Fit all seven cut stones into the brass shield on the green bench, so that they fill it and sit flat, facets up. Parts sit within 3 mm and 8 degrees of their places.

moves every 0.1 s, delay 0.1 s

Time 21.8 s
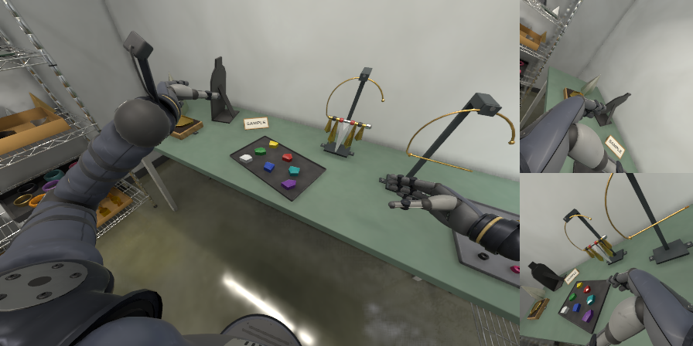C544 R581581318417528548553516583096t515488623i521606624m504606625r487607622l472604602e631581199 L460540367555521581582501443096t515512623i521394624m504394625r487393622l472396602e392581306

hold
R501499497
R502497492
R502494483e497493482
R503490474e488510475
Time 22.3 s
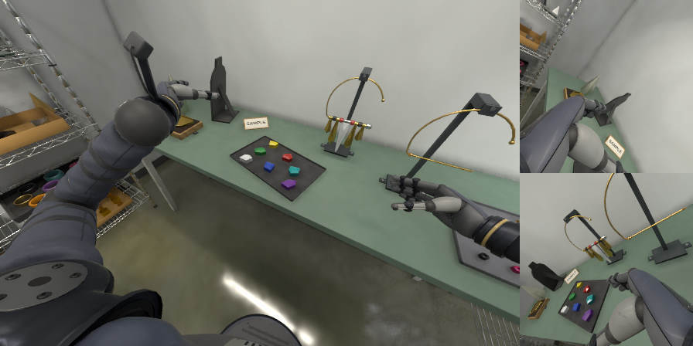C544 R581580316417528548553516583096t515488623i521606624m504606625r487607622l472604602e631578197 L460540367555521581582501443096t515512623i521394624m504394625r487393622l472396602e392581306

R505488466e479526470
R507485459
R508483453
R508483450
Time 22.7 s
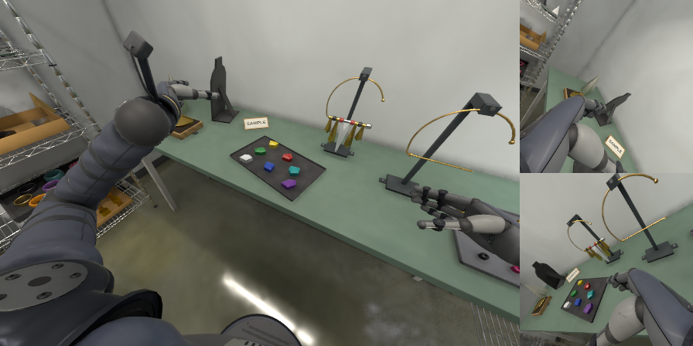C544 R584574301417528548554516583096t515488623i521606624m504606625r487607622l472604602e623587185 L460540367555521581582501443096t515512623i521394624m504394625r487393622l472396602e392581306

R508484452
R507485457
R505487465
R503491477
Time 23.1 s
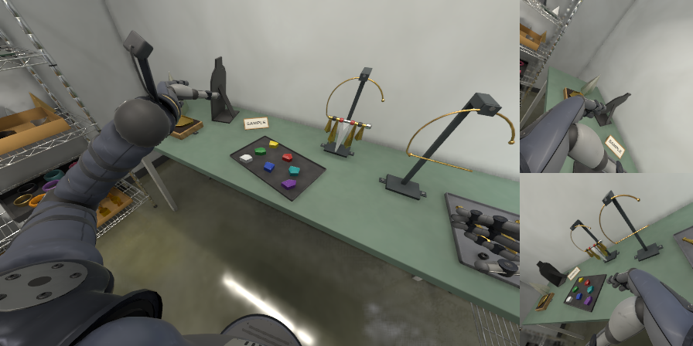C544 R587567281417528549554516582096t515488623i521606624m504606625r487607622l472604602e609599174 L460540367555521581582501443096t515512623i521394624m504394625r487393622l472396602e393581306

R502495487e493503495
hold
hold
hold
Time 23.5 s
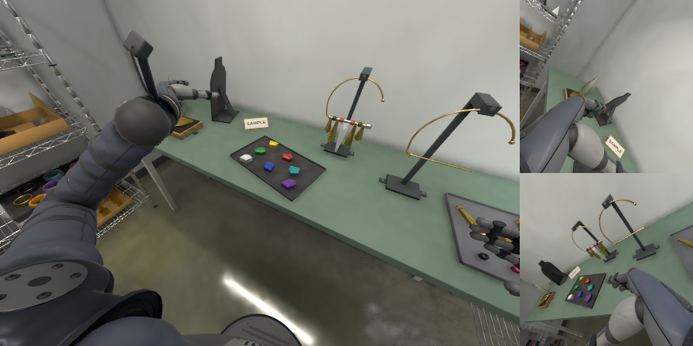C544 R588566276417528548554516583096t515488623i521606624m504606625r487607622l472604602e605601171 L460540367555521581582501443096t515512623i521394624m504394625r487393622l472396602e392581306

R500498500 L500498500
R500493499e500494500 L500493500e500493500
R500485500e499486500 L500486500e499485499
R500478500e500479500 L500478499e500479500
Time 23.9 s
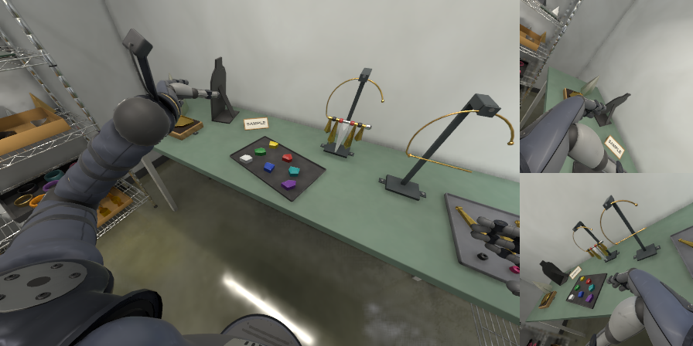C544 R588565276417528548553516583096t515488623i521606624m504606625r487607622l472604602e605602172 L460539367555521581582501443096t515512623i521394624m504394625r487393622l472396602e393582306

R500474500e503476501 L500473499e502477503
R500475500e503477501 L500474500e502477503
R500478500e501479501 L500478501e500479501
R500480500e500480500 L500481500e500480499
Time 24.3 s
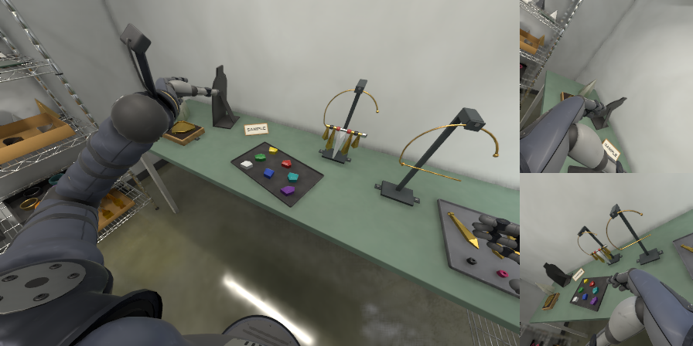C544 R588564276417528548553516583096t515488623i521606624m504606625r487607622l472604602e606601172 L460538367555521581582502443096t515512623i521394624m504394625r487393622l472396602e393582307

R500480500e499480500 L499481500e499480499
R500481500e498480499 L499481500e499480499
R500485499e495482498 L500485500e497481496
R500493500e495489498 Le497489497
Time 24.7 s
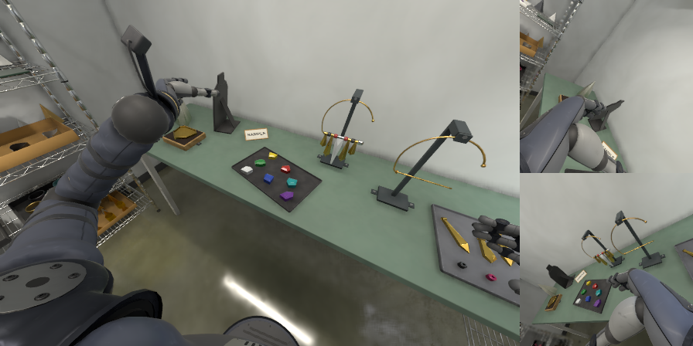C544 R588564276417528548553516583096t515488623i521606624m504606625r487607622l472604602e606602172 L459539367555521581582501443096t515512623i521394624m504394625r487393622l472396602e393582307

L500498499
hold
R500499500
hold
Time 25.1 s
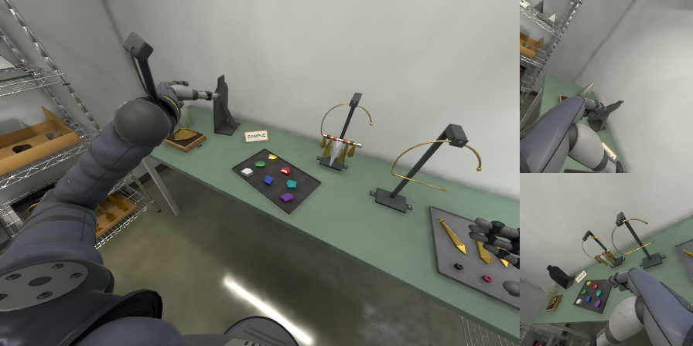C544 R588566276417528548553516583096t515488623i521606624m504606625r487607622l472604602e605601171 L460540367555521581582501443096t515512623i521394624m504394625r487393622l472396602e392581306

hold
B501500505
B502500514
L500500501 B503500527
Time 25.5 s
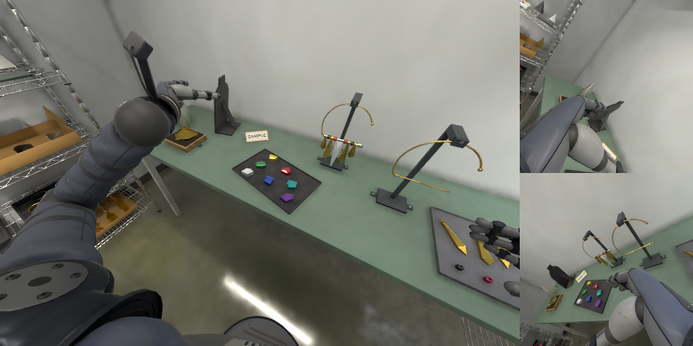C544 R588566276417528548553516583096t515488623i521606624m504606625r487607622l472604602e604601171 L460540367555521581582501443096t515512623i521394624m504394625r487393622l472396602e393581307

R499500502 B504500538
L498500501 B505500548
B506500556
L498500499 B507500564
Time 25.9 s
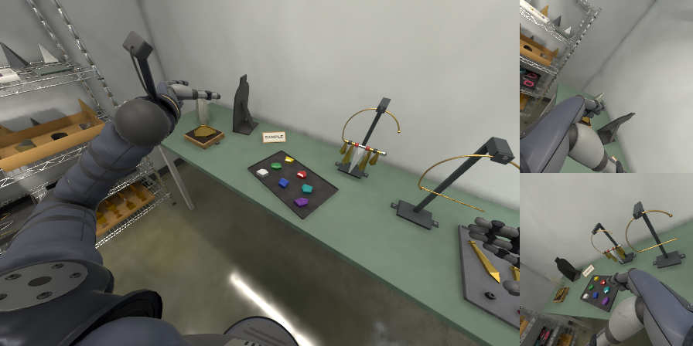C544 R588566276417528548553516583096t515488623i521606624m504606625r487607622l472604602e604601169 L459540367555521581582501443096t515512623i521394624m504394625r487393622l472396602e394581308

B508501570
L499500500 B509501575
R499500501 B509501578
B509501580
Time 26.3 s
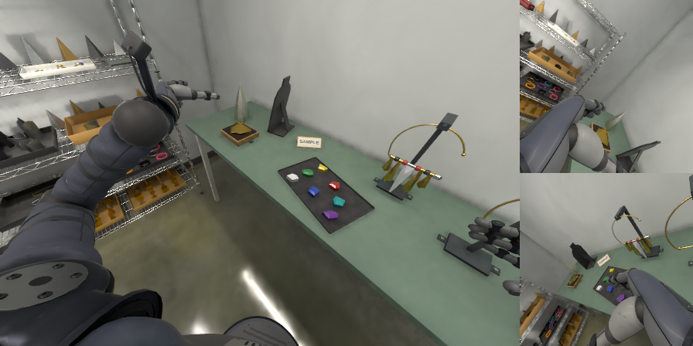C544 R588566277417528548553516583096t515488623i521606624m504606625r487607622l472604602e603601168 L459540366555521581582501443096t515512623i521394624m504394625r487393622l472396602e394581308

R499499500 B509501580
B509501578
B508501575
B508501570
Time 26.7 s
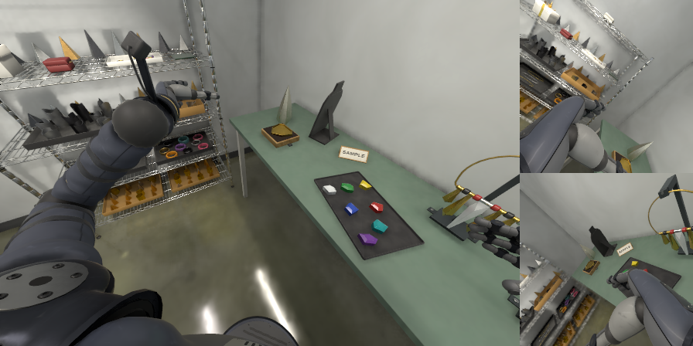C544 R588566277417528548553516583096t515488623i521606624m504606625r487607622l472604602e604601168 L459540367555521581582501443096t515512623i521394624m504394625r487393622l472396602e394581308

B507501563
B506501555
B505501547
L501499499 B504500537
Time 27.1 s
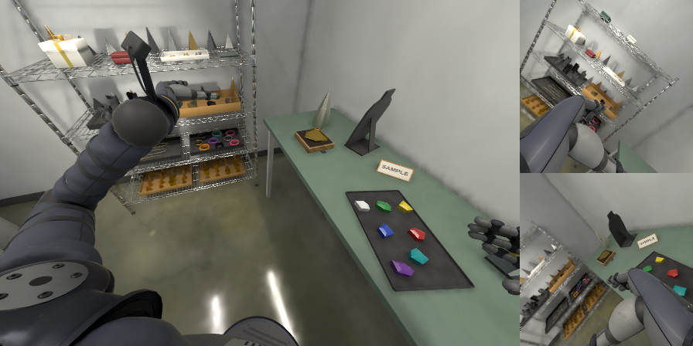C544 R588566277417528548553516583096t515488623i521606624m504606625r487607622l472604602e604601169 L459540366555521581582501443096t515512623i521394624m504394625r487393622l472396602e393581307

R501500498 B503500527
L502500500 B502500515
L502500500 B503500506
B510500500
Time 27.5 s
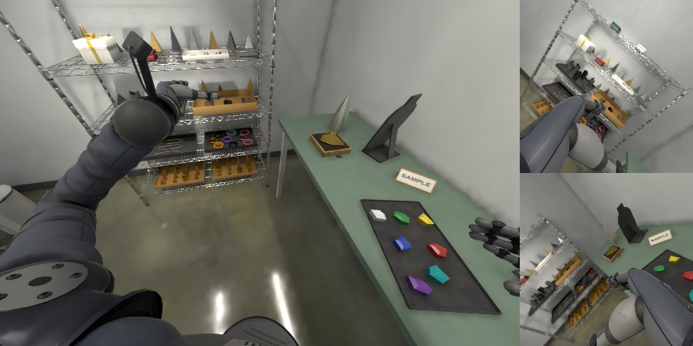C544 R588566276417528548553516583096t515488623i521606624m504606625r487607622l472604602e605601171 L460540367555521581582501443096t515512623i521394624m504394625r487393622l472396602e392581306

B522500499
B535500499
B547500498
B556500498
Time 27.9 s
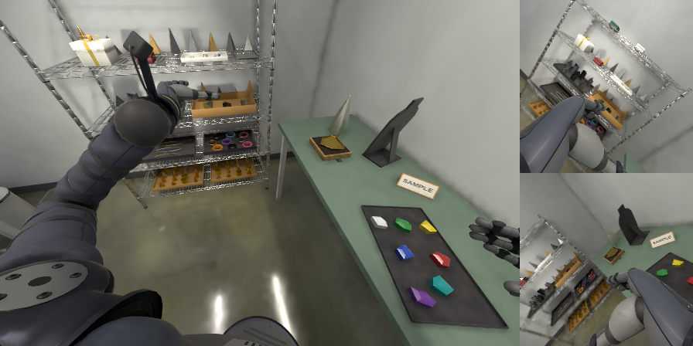C544 R588565277417528548553516583096t515488623i521606624m504606625r487607622l472604602e604601171 L460540367555521581582502443096t515512623i521394624m504394625r487393622l472396602e392581305

B561500498
B563500498
B563500499
B560500499
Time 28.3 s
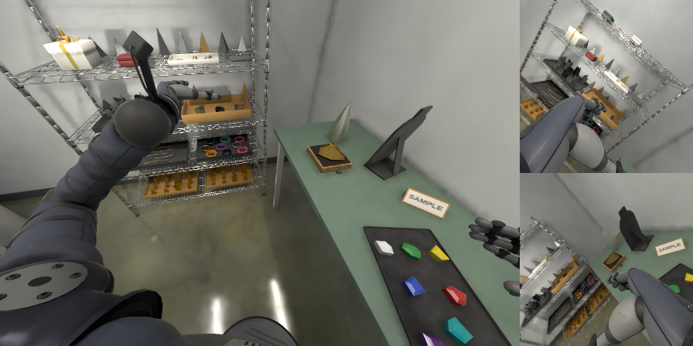C544 R588566276417528548553516583096t515488623i521606624m504606625r487607622l472604602e604601168 L460540367555521581582501443096t515512623i521394624m504394625r487393622l472396602e391581303

B553500499
B544500499
B533500500
B520500500
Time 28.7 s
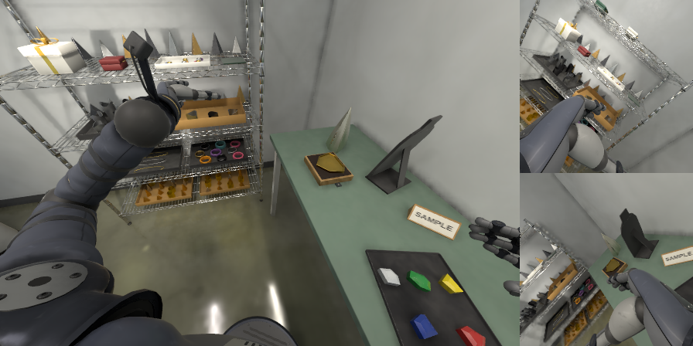C544 R588566276417528548553517583096t515488623i521606624m504606625r487607622l472604602e604601168 L460540367555521581582501443096t515512623i521394624m504394625r487393622l472396602e392581303

B507500499
B501500494
B501500485
B503500474
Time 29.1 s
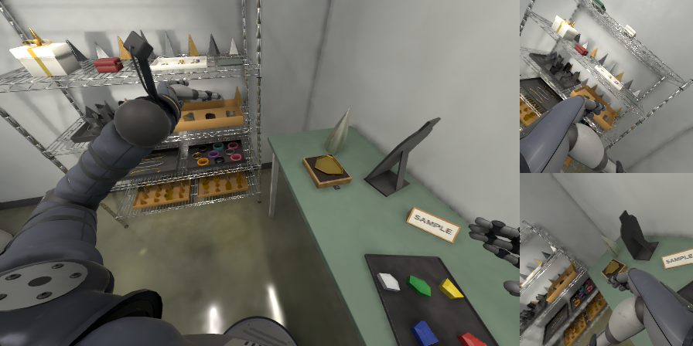C544 R588566276417528548553516583096t515488623i521606624m504606625r487607622l472604602e605601173 L460540367555521581582501443096t515512623i521394624m504394625r487393622l472396602e392581306

R502501502 B504500464
L503501504 B505500454
B506500445
L501499498 B506500437
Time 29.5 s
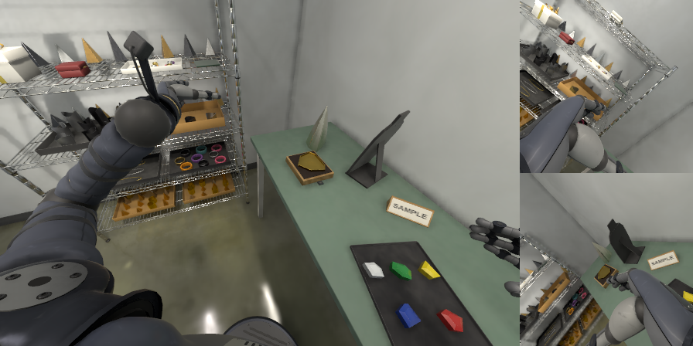C544 R588566276417528548553516583096t515488623i521606624m504606625r487607622l472604602e605601173 L460540367555521581582501443096t515512623i521394624m504394625r487393622l472396602e391581303

R501500498 B507499431
R501500499 B508499426
L501500501 B509499422
B508499420
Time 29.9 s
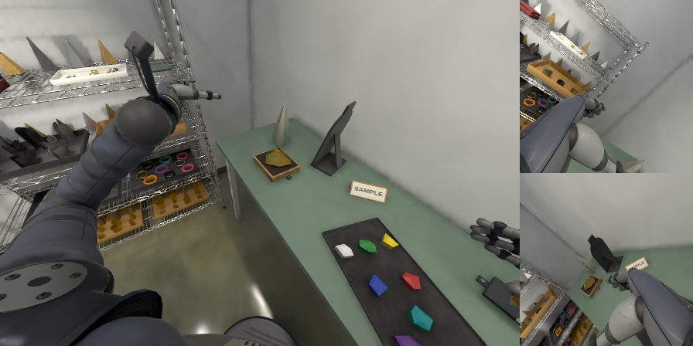C544 R588566276417528548553516583096t515488623i521606624m504606625r487607622l472604602e606601174 L460540367555521581582501443096t515512623i521394624m504394625r487393622l472396602e390581303

L501500500 B508499418
B509499418
B509499419
B508499423
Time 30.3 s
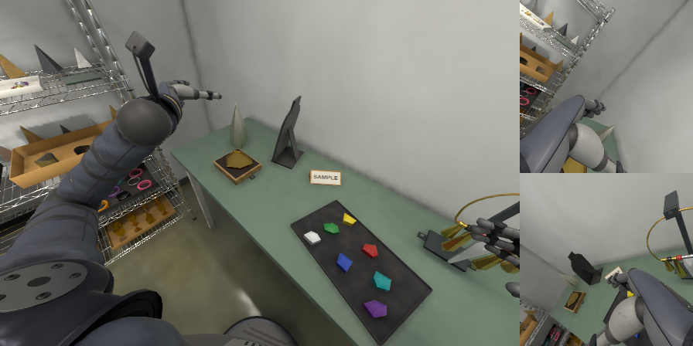C544 R588566276417528548553516583096t515488623i521606624m504606625r487607622l472604602e606601175 L460540367555521581582501443096t515512623i521394624m504394625r487393622l472396602e390582303

B507499427
B507499433
B507499439
B506500447
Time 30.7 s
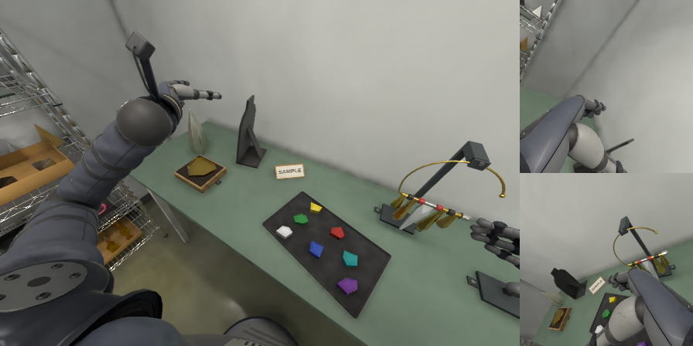C544 R588566276417528548553516583096t515488623i521606624m504606625r487607622l472604602e605601174 L460540367555521581582501443096t515512623i521394624m504394625r487393622l472396602e391582304

L499500500 B505500456
B504500465
L498500499 B502500474
R499500500 B501500484
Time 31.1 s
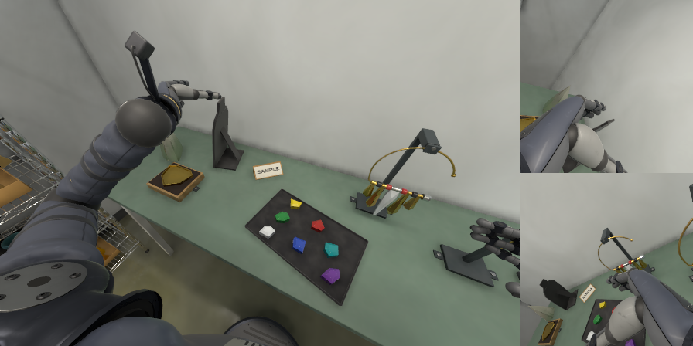C544 R588566276417528548553516583096t515488623i521606624m504606625r487607622l472604602e605601172 L460540367555521581582501443096t515512623i521394624m504394625r487393622l472396602e392581305

R498500500 L498499499
hold
hold
hold
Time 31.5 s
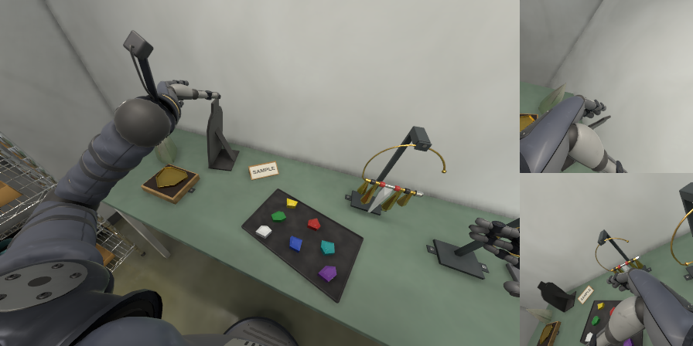C544 R588566276417528548553516583096t515488623i521606624m504606625r487607622l472604602e604601172 L460540367555521581582501443096t515512623i521394624m504394625r487393622l472396602e393581306

hold
L500500499
hold
hold
hold
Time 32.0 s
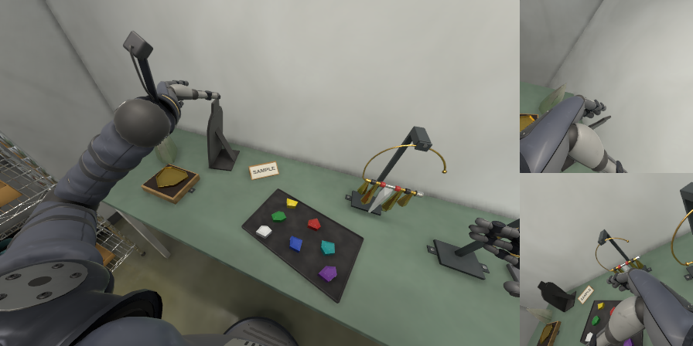C544 R588566276417528548553516583096t515488623i521606624m504606625r487607622l472604602e605601172 L460540367555521581582501443096t515512623i521394624m504394625r487393622l472396602e393581306

hold
Li499500500m500510500r500504501
Li497500500m500534493r500524499l501512505
Li495500500m501554471r501557481l505543504
Li495500500m502547457r502558455l507562480
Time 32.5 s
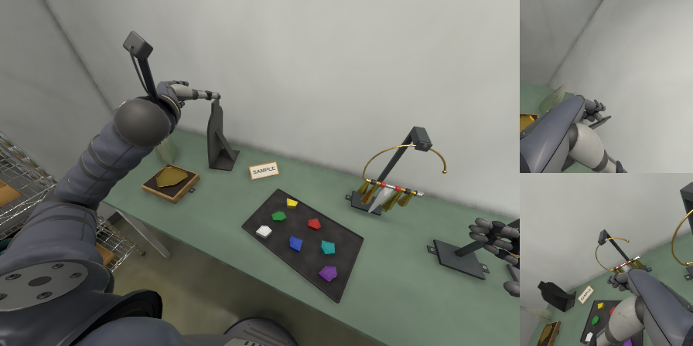C544 R588566276417528548553516583096t515488623i521606624m504606625r487607622l472604602e605601172 L460540367555521581582501443090t515512623i519394624m504420621r487411622l473404606e392581306

Lm502525463r503536451l505548456
Lm501507481r501510470l503520459
Lm500502493r501501490
Lm500500495l500499492
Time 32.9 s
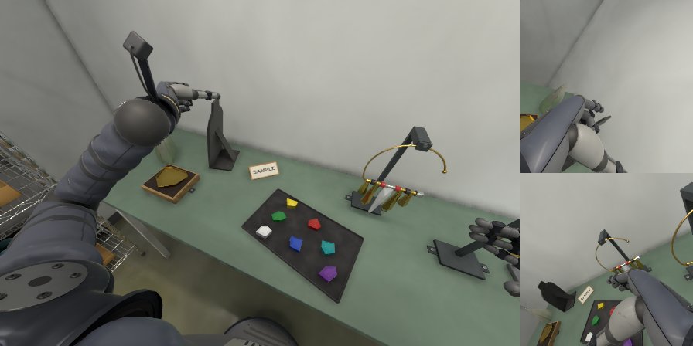C544 R588566276417528548553516583096t515488623i521606624m504606625r487607622l472604602e605601171 L460540367555521581582501443072t515512623i515395624m506456579r490461571l479462565e392581306

Lm500500496r500500498
Lr500499496l500499497
Lr500499496
Lr500500498
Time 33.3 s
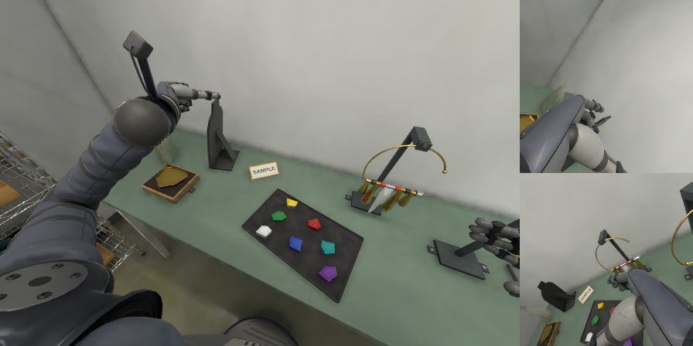C544 R588566276417528548553516583096t515488623i521606624m504606625r487607622l472604602e605601172 L460540367555521581582501443072t515512623i515395624m506456574r490460568l479461560e392581306

Lr500500499
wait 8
L505504500499501500500t500495502i500511502
L511510500498502501500t500488502i500517502
L520519500497503502500t500489501i500515501
L529527500496504503500t500488500i500511500
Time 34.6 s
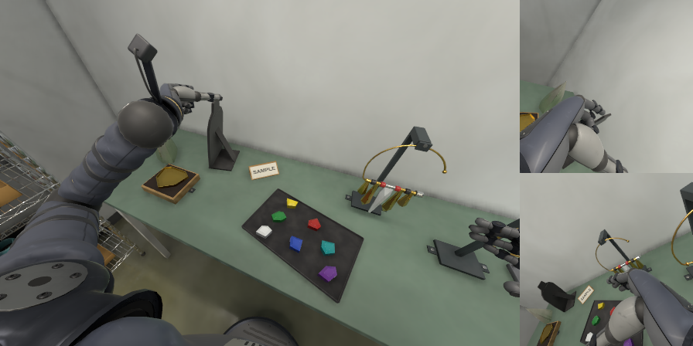C544 R588566276417528548553516583096t515488623i521606624m504606625r487607622l472604602e605601172 L462542367556522580581501442061t515507624i515405626m506456574r490460566l479461559e394582307

L536535499495506504500t500491500i500504500
L540539498494507505500t500489500i500504500e522516508
L541541496494507506500t500496500i500504500e523516507
L540540495494507505500t500498500e524517505
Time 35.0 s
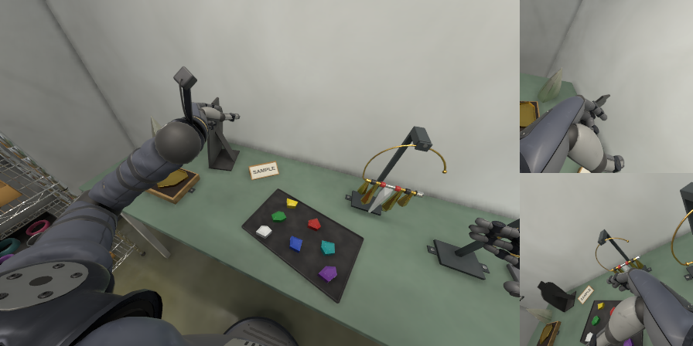C544 R588566276417528548553516583096t515488623i521606624m504606625r487607622l472604602e605601171 L476556366561531573577501436042t515493625i515415626m506456574r490460566l479461559e402589310

L540541493494507505500t500498500e524519503
L539541491494507506500e524517503
L538541490494507506500t500497500e523516501
L537540489494507506500t500496499i500507499r500500499e522516500
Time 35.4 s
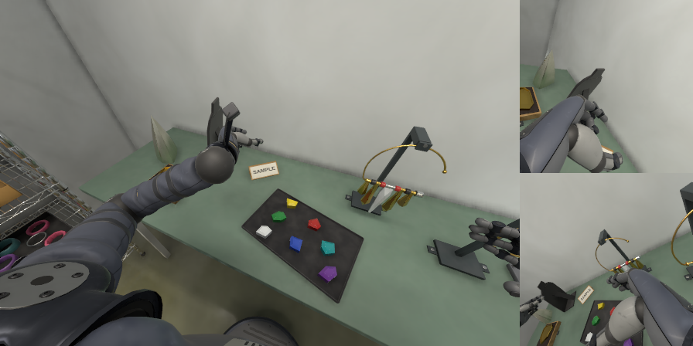C544 R588566276417528548553516583096t515488623i521606624m504606625r487607622l472604602e605601171 L494574363565542563570501428037t515489625i515419626m506456574r490460566l479461559e412597312

L536541487494507506500t500499500i500501500r499500500e522516498
L535541485495507506500i500498500e521516497
L534540484495507506500e521515496
L534541483495507506500e521514496
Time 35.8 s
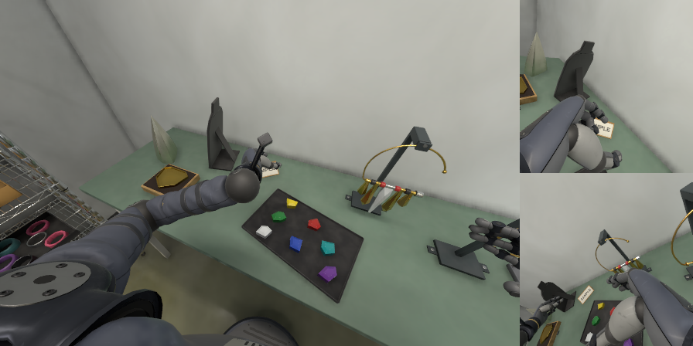C544 R588566276417528548553516583096t515488623i521606624m504606625r487607622l472604602e604601171 L509592357566553553562501422034t515487625i515420625m506456574r490460566l479461559e422604312

L533541481495507507500r501500500e521514495
L532541479495507507500e522514494
L531540478495507507500e521513493
L530541477496507507500e521512492
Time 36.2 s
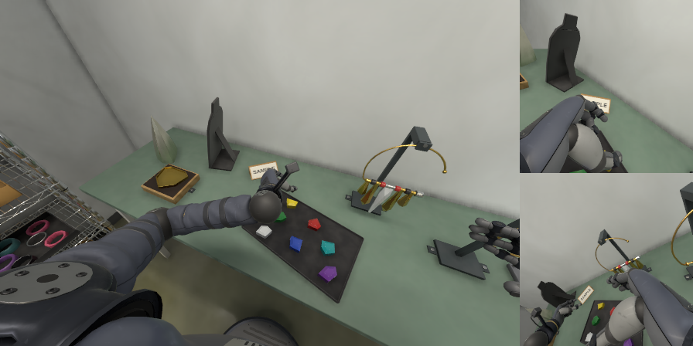C544 R588566276417528548553516583096t515488623i521606624m504606625r487607622l472604602e605601171 L524610349565563542554501416036t515488625i515419625m506456574r490460566l479461559e431610310

L530541475496507507500e521512491
L528540474496507507500e522512490
L525536475496506506500e520511491
L521531478497505505500e517509492
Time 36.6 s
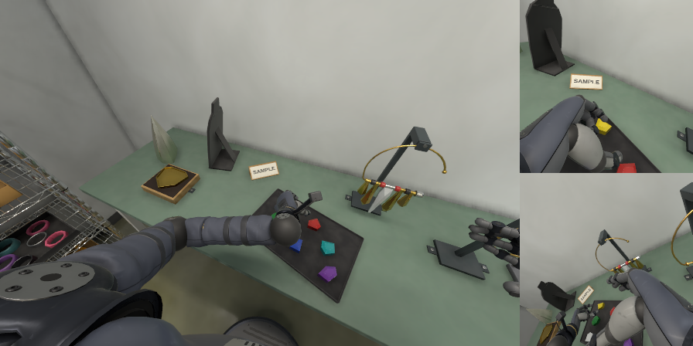C544 R588566276417528548553516583096t515488623i521606624m504606625r487607622l472604602e604601171 L537628339562572531545501411036t515488625i515419625m506456574r490460566l479461559e441615306

L515522484498504504500
L509513490
L504506495499501501500
L500502499
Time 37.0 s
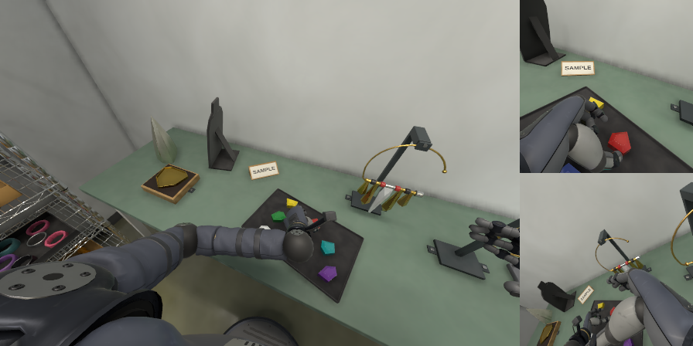C544 R588566276417528548553516583096t515488623i521606624m504606625r487607622l472604602e604601172 L543638331559576526540500408036t515488625i515419625m506456574r490460566l479461559e446618303

hold
hold
hold
hold
L507506503t500497500i500503500
